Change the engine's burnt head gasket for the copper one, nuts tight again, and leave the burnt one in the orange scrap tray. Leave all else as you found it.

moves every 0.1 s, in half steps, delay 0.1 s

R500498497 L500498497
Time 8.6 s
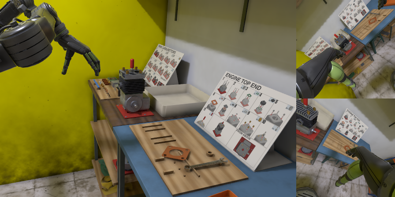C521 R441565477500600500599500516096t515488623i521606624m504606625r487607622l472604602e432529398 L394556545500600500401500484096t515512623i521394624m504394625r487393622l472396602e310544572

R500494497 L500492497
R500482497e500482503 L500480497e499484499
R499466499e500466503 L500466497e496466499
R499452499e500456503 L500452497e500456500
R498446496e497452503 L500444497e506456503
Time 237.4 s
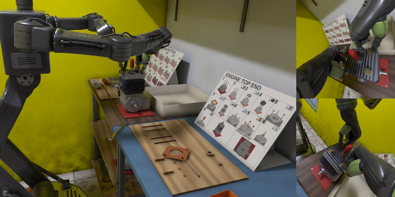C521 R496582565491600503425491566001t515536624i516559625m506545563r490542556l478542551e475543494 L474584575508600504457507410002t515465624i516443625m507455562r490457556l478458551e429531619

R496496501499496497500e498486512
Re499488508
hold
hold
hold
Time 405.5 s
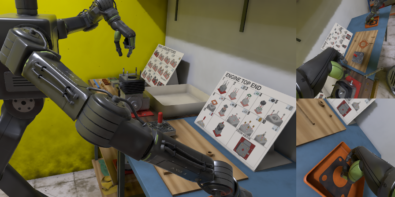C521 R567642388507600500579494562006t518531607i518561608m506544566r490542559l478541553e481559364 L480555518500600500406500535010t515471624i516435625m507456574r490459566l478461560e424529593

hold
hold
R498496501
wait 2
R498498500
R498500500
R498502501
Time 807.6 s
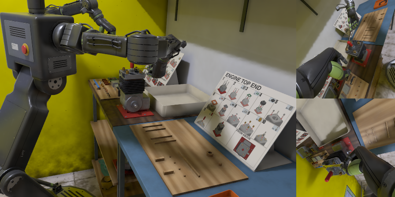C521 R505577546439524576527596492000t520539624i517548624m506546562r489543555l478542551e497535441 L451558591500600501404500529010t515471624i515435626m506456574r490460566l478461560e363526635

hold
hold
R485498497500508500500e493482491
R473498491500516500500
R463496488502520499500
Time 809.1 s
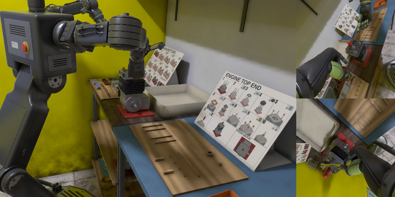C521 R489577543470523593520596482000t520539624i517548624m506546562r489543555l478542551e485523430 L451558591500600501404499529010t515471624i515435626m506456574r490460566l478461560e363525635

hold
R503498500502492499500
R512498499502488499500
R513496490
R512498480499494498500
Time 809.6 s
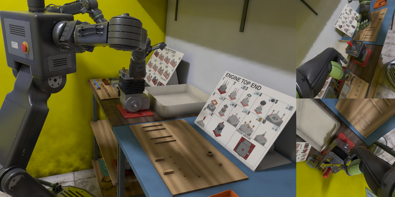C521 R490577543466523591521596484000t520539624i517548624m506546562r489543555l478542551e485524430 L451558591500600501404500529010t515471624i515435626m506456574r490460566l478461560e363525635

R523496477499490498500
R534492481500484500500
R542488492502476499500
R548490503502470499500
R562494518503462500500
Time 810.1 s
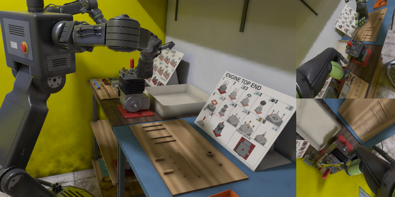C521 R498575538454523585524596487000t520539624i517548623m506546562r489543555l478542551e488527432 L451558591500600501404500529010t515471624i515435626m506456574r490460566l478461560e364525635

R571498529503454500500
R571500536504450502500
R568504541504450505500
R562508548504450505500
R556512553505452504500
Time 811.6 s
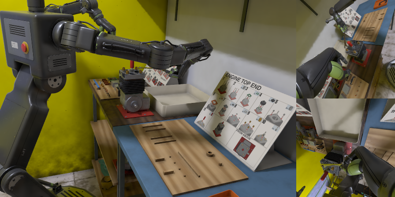C521 R526578556406514530518598511000t520539624i517548623m506546562r489543555l478542551e513548483 L451558591500600501404500529010t515471624i515435626m506456574r490460566l478461560e363525635

hold
hold
R496502505504498499500
R497506510506496498500
R495506509
R491504505
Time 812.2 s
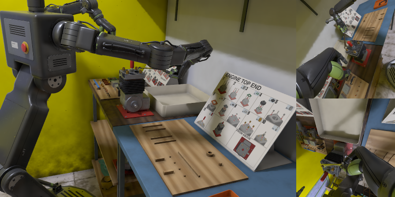C521 R526580557405515529519597513000t520539624i517548623m506546562r489543555l478542551e514548484 L451558591500600501404500529010t515471624i515435626m506456574r490460566l478461560e363525635

R490500503
R491496502
R493496501
R493498501
hold
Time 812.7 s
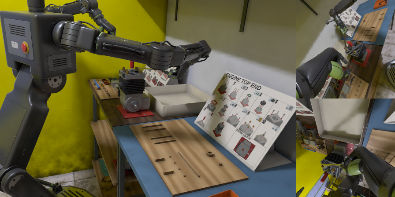C521 R525580558405515529519597513000t520539624i517548623m506546562r489543555l478542551e513549483 L451558591500600501404500529010t515471624i515435626m506456574r490460566l478461560e363525635

hold
hold
R499496506500498500500
R501498512500496500500
R504500518500492500500
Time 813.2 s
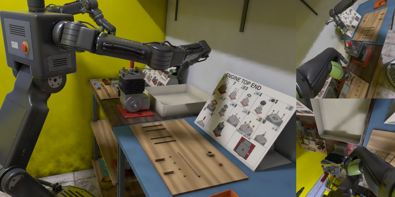C521 R525580559405515528519597514000t520539624i517548623m506546562r489543555l478542551e514549486 L451558591500600501404500529010t515471624i515435626m506456574r490460566l478461560e363525635

R508498519500488500500
R507496522500486500500
R504496522500486500500
R499496516502488499500
R496496508502492499500
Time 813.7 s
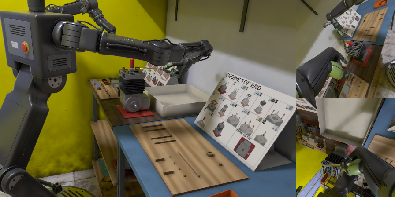C521 R528580565402515516517597516000t520539624i517548623m506546562r489543555l478542551e513548501 L451558591500600501404499529010t515471624i515435626m506456574r490460566l478461560e363525635

R494498502
R493498501
hold
hold
hold
R490496500500498500500
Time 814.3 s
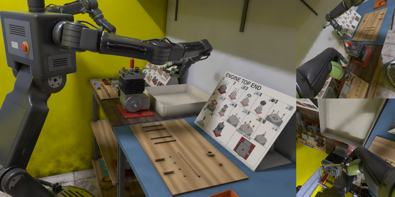C521 R527581565402515514517597516000t520539624i517548623m506546562r489543555l478542551e513548502 L451558591500600501404500529010t515471624i515435626m506456574r490460566l478461560e363525635

R487496500
R487496500
R489496499
R492496499
R492498499
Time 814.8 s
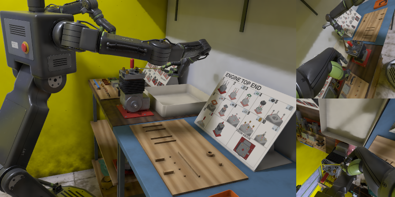C521 R525580565402515513517597516000t520539624i517548623m506546562r489543555l478542551e513548500 L451558591500600501404500529010t515471624i515435626m506456574r490460566l478461560e363525635

hold
hold
hold
R490494490500506500500e502492473
R486492478500516500500e506498442
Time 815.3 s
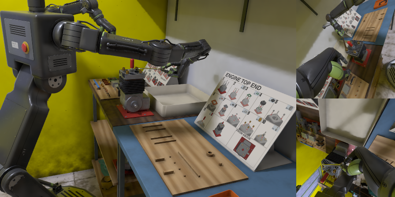C521 R525581565402515514517597516000t520539624i517548623m506546562r489543555l478542551e514548497 L451558591500600501404500529010t515471624i515435626m506456574r490460566l478461560e363525635

R478492469500522497500e502502418
R474492467500524497500
R474492470499522498500
R475490474498518497500
R479492483499510498500
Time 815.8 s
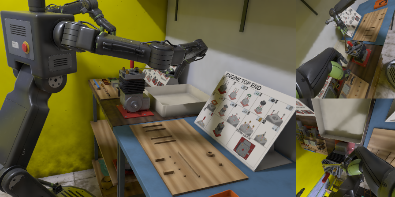C521 R521579559407517534522597512000t520539624i517548623m506546562r489543555l478542551e513547475 L451558591500600501404499529010t515471624i515435626m506456574r490460566l478461560e363525635

hold
R490496497
hold
R490496497500500500500
R484492489499506498500
R478490482500512497500
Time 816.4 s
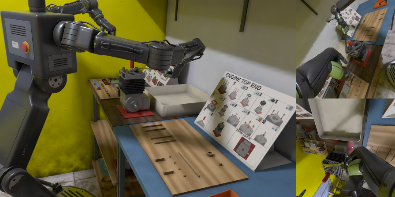C521 R520579557409518538524597510000t520539624i517548623m506546562r489543555l478542551e512546472 L451558591500600501404499529010t515471624i515435626m506456574r490460566l478461560e363525635

R478492484500510497500
hold
hold
hold
R484494492500506500500
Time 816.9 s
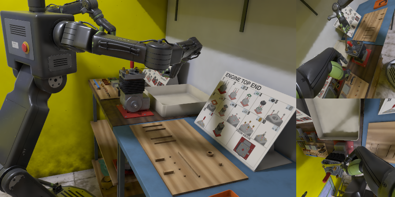C521 R518578555412520543526596508000t520539624i517548623m506546562r489543555l478542551e511545467 L451558591500600501404499529010t515471624i515435626m506456574r490460566l478461560e363525635

R476490483499512498500
R476492486499508498500
R485494494
Rt501538478
hold
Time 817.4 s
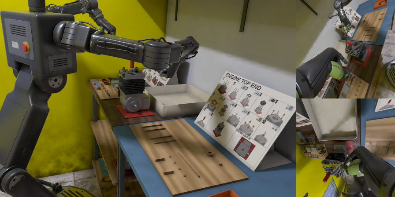C521 R516578553415521549527596505000t520539624i517548624m506546562r489543555l478542551e509543462 L451558591500600501404499529010t515471624i515435626m506456574r490460566l478461560e363525635

R490494497500500500500
R483492491499506498500
R475490487499512498500
R477492487499508498500
hold
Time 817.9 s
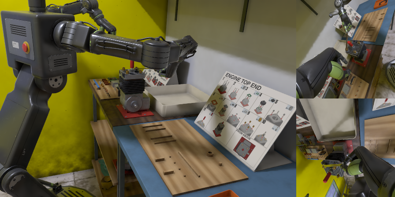C521 R514577552419522554528596502000t520539624i517548624m506546562r489543555l478542551e507541457 L451558591500600501404499529010t515471624i515435626m506456574r490460566l478461560e363525635

R489494499
hold
R489494499503500500500
R481494492502506499500
R473492485499512498500
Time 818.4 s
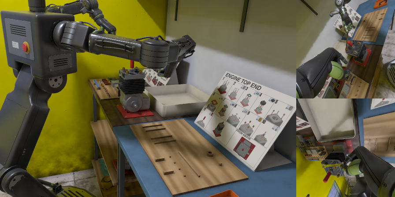C521 R514577551420523555529596502000t520539624i517548624m506546562r489543555l478542551e506541455 L451558591500600501404499529010t515471624i515435626m506456574r490460566l478461560e363525635

R476492488
R484494495500502500500
hold
hold
R479496493500506500500
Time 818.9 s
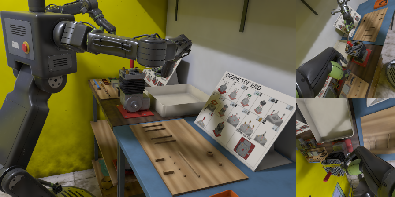C521 R512577550423524560529596500000t520539624i517548624m506546562r489543555l478542551e505539452 L451558591500600501404499529010t515471624i515435626m506456574r490460566l478461560e363525635

R473494488500512500500
R474494490501508502500
hold
hold
hold
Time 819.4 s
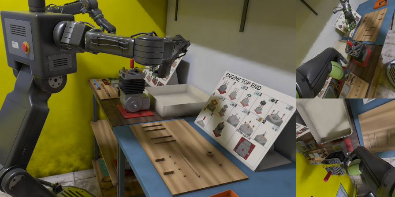C521 R510577549428523565529596498000t520539624i517548624m506546562r489543555l478542551e502537448 L451558591500600501404499529010t515471624i515435626m506456574r490460566l478461560e363525635

R479496493500506500500
R471496489502512499500
R473496491502508499500
Rt501540476i508465475
R481496495500498503500
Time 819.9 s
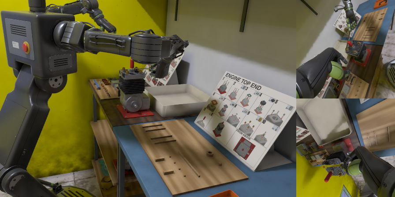C521 R508577548433524570530595496000t520539624i517548624m506546562r489543555l478542551e500535444 L451558591499600500404499529010t515471624i515435626m506456574r490460566l478461560e363525635

hold
hold
R478496494500500500500
R475496494500502500500
hold
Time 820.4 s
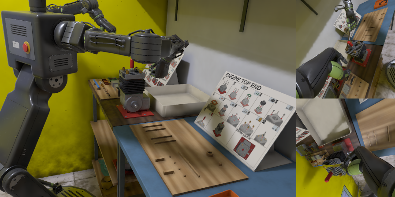C521 R508577548434524571529595495000t521539624i517549624m506546562r489543555l478542551e499534443 L451558591500600501404499529010t515471624i515435626m506456574r490460566l478461560e363525635

R477498493
hold
hold
R488496501500486503500
R501496507500478503500
R505496509501480502500
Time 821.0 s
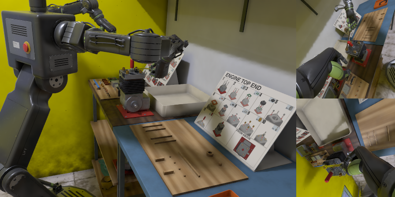C521 R509577548430524568529596496000t520539624i517548624m506546562r489543555l478542551e501536446 L451558591500600501404500529010t515471624i515435626m506456574r490460566l478461560e363525635

R507498509500486500500
R509498505500490500500
R508498501
R512498496
R514496489502498499500
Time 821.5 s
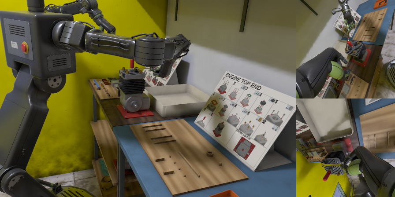C521 R511577549424524561529596499000t520539624i517548624m506546562r489543555l478542551e504539451 L451558591500600501404500529010t515471624i515435626m506456574r490460566l478461560e363525635

R518488484503498500500
R515482481
R506480465502504503500
R497482447504510505500
R488484433505514504500
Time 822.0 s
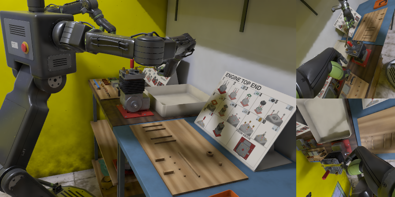C521 R515574542425521562528596500000t520539624i517548624m506546562r489543555l478542551e500535445 L451558591500600501404499529010t515471624i515435626m506456574r490460566l478461560e363525635

R484486431506514505500
R485488438506514505500e453474450
R487492451504510505500
R492494473501506502500
hold
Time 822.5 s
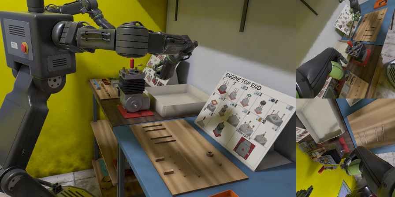C521 R512571526432516572524597501000t520539624i517548624m506546562r489543555l478542551e489528432 L451558591500600501404500529010t515471624i515435626m506456574r490460566l478461560e363526635

hold
hold
hold
hold
B498497496
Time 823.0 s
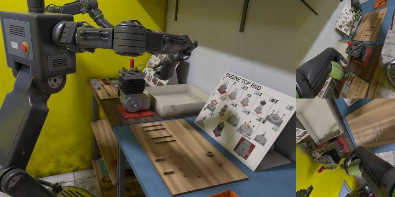C521 R512571526433516572524597501000t520539624i517548624m506546562r489543555l478542551e489528432 L451558591500600501404500529010t515471624i515435626m506456574r490460566l478461560e363526635

B490488483
B480475466
B472465452
B468460445
B467460445
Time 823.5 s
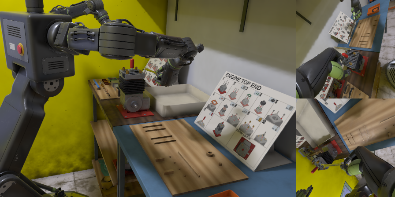C521 R516571491443516581524597498000t520539624i517548624m506546562r489543555l478542551e479528401 L464558564500600501409500542010t515471624i515435626m506456574r490460566l478461560e384525619

B471464451
B478473463
B488486480
B497494491
B500490489
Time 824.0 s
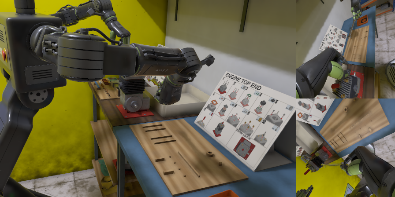C521 R515571459453516587524597495000t520539624i517548624m506546562r489543555l478542551e469528375 L472558538500600501415500553010t515471624i515435626m506456574r490460566l478461560e398526604

B498479477
B496466465
Rt502540476i508465476 B494457456
B492452451
B492451450
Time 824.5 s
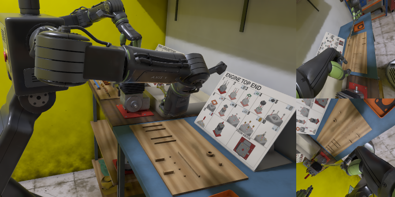C521 R521572426465516593522597492000t520539624i517548624m506546562r489543555l478542551e462528349 L489558509500600501423499564010t515471624i515435626m506456574r490460566l478461560e425525584

B493454453
B494460458
B495469466
B497479477
B499490489
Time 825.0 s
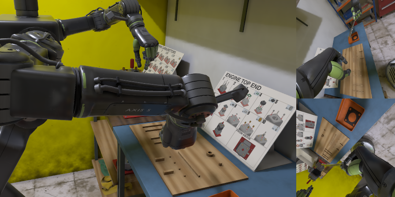C521 R520571390479516597521597489000t520539624i517548624m506546562r489543555l478542551e452528322 L501558477500600501433499574010t515471624i515435626m506456574r490460566l478461560e448526561

hold
hold
hold
hold
hold
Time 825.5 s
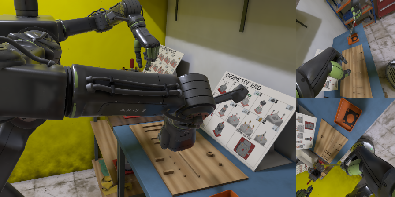C521 R520571391479516597521597488000t520539624i517548624m506546562r489543555l478542551e452528322 L501558478500600500433500574010t515471624i515435626m506456574r490460566l478461560e449526560

hold
hold
hold
R489514524495498502500 L486498520500494500500
R482532542490496505500 L476498536500486500500
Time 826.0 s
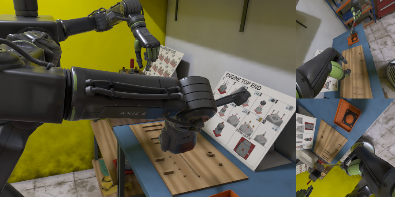C521 R519573391479517596520597487000t520539624i517548624m506546562r489543555l478542551e452528321 L500558478500600501432499573010t515471624i515435626m506456574r490460566l478461560e448526561

R473548558487494506500 L465498551498480499500
R470558568485492505500 L457498561498478499500
R468562573481490505500 L453498568500476500500
R469560576481490505500 L454498570500474500500
R469560576480490503500 L454498570500474500500
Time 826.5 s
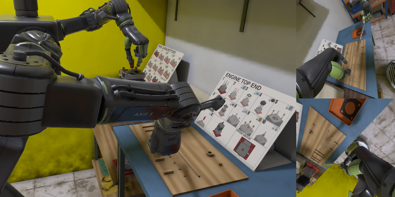C521 R512589409470530591516595474000t520539624i517548624m506546562r489543555l478542551e463534324 L489558495500600500418500557010t515471624i515435626m506456574r490460566l478461560e430527572

R469560576480488503500 L452498569500474500500e418496531
R466556579481484499500 L452498569500474500500
R461552579485482494500 L452498569499474502500
R458548582499488491500 L454498570501474503500
R455544583515498489500 L454498570502474501500
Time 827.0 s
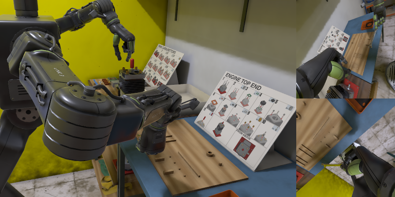C521 R502606431460542581523591464000t520540624i517548624m506546562r489543555l478542551e480547334 L477558514500600500406500534010t515471624i515435626m506456574r490460566l478461560e406528580

R451540582523506491500 L452498569500474500500
R448534581524512494500e520540527 L452498569500474500500
R445528582522516498500e521544529 L453498568500474500500
R446524584523518500500 L455498568500474500500
R444524584522518500500 L456498569502474501500
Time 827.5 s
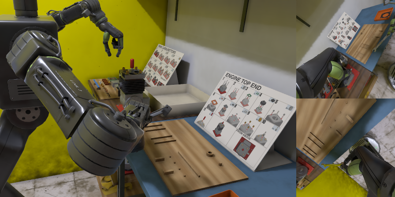C521 R488614455471525592524595482000t520540624i517548624m506546562r489543555l478542551e486561342 L464558534500600500400500510010t515471624i515435626m506456574r490460566l478461560e381532579

R444522584519518501500e492598548 L455498568501474503500
R444518586518518503500t503540476e465620553 L453498568500474500500
R447520583516518502500e438630560 L453498568500474500500
R452530574515518501500e420620559 L453498568500474500500
R460538564512516502500e408602557 L455498566500474500500
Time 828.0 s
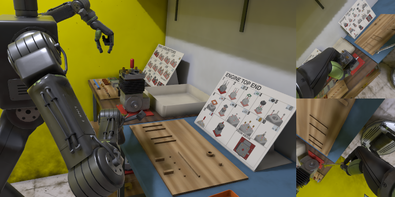C521 R474620478486508599519598494000t520539624i517548624m506546562r489543555l478542551e474592357 L452558553500600500401500484010t515471624i515435626m506456574r490460566l478461560e360536571

R471546549510514502500e404580545 L459498563500474500500
R482554536508512501500e407560535 L463498557502476501500
R488552525504508500500e427540530 L470498544502482501500
R493544519e449526526 L480496531502488501500
R496526509e473514515 L492498516500492500500
